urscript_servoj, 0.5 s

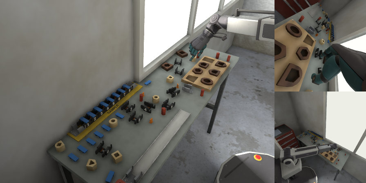R joints 8 77 164 39 -77 -117, 693 22 86, 24 0 -97, -9 100 -2, 40, tips 15 8 122, 15 88 122, 6 36 86, -8 31 78, -18 32 70. Torso joints 689. Base. Camera -68 1010 761, 63 -46 -62, -59 -81 0
servoj([0.1418, 1.3389, 0.164, 0.6862, -1.3397, -2.0446])
rq_move(147)
set_thumb([0.015, 0.008, 0.122])
set_index([0.015, 0.088, 0.122])
set_middle([0.006, 0.036, 0.086])
set_ring([-0.008, 0.031, 0.078])
set_little([-0.018, 0.032, 0.070])
set_torso([0.689])
set_base([0.000, 0.000, 0.0000])

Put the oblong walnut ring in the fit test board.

servoj([0.1946, 1.3447, 0.258, 0.7675, -1.2027, -2.1277])
set_index([0.015, 0.088, 0.123])
set_ring([-0.008, 0.031, 0.077])
set_little([-0.018, 0.032, 0.071])
set_base([0.000, 0.000, 0.0004])
